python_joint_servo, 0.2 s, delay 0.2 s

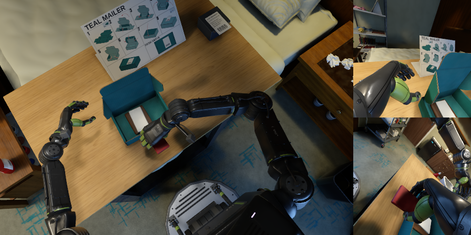R joints 70 28 -70 99 86 -66 -27, 455 12 110, 10 1 -100, 0 100 1, 53, tips 15 10 124, 21 78 125, 4 78 126, -13 74 121, -27 84 109. L joints 81 39 -85 56 135 -35 -2, 691 168 170, 3 -77 -64, -99 7 -13, 47, tips 15 -16 125, 21 -78 126, 4 -78 126, -13 -79 122, -27 -81 109. Torso joints 359. Base. Camera 225 81 1125, 25 -18 -95, -58 -81 1
right.servo_j([1.229, 0.487, -1.221, 1.723, 1.493, -1.152, -0.477])
right.gripper.move(0.053)
right.move_thumb(0.015, 0.010, 0.124)
right.move_index(0.021, 0.078, 0.125)
right.move_middle(0.004, 0.078, 0.126)
right.move_ring(-0.013, 0.074, 0.121)
right.move_little(-0.027, 0.084, 0.109)
left.servo_j([1.409, 0.673, -1.480, 0.974, 2.356, -0.617, -0.028])
left.gripper.move(0.047)
left.move_thumb(0.015, -0.016, 0.125)
left.move_index(0.021, -0.078, 0.126)
left.move_middle(0.004, -0.078, 0.126)
left.move_ring(-0.013, -0.079, 0.122)
left.move_little(-0.027, -0.081, 0.109)
torso.move(0.359)
base.move(0.000, 0.000, 0.000)

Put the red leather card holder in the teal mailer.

right.servo_j([1.265, 0.371, -1.194, 1.401, 1.511, -1.157, -0.608])
right.gripper.move(0.038)
right.move_thumb(0.015, 0.033, 0.121)
right.move_index(0.021, 0.065, 0.123)
right.move_middle(0.004, 0.071, 0.124)
right.move_ring(-0.013, 0.073, 0.121)
right.move_little(-0.027, 0.083, 0.109)
left.servo_j([1.410, 0.675, -1.480, 0.977, 2.356, -0.616, -0.027])
left.move_middle(0.004, -0.077, 0.126)
left.move_little(-0.028, -0.080, 0.109)
